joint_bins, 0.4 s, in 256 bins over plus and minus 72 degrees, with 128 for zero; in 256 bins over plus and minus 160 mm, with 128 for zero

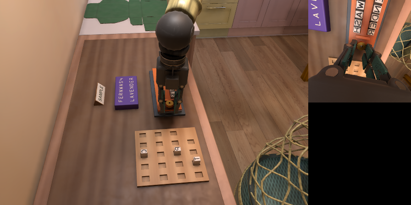R joints 114 15 61 104 -71 -65 -18, 663 99 60, 0 0 -100, -99 -12 0, 27. Torso joints 528. Camera 630 606 555, 11 -71 -70, -99 -16 1

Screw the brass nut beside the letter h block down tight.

123 132 135 131 121 122 51 61 127
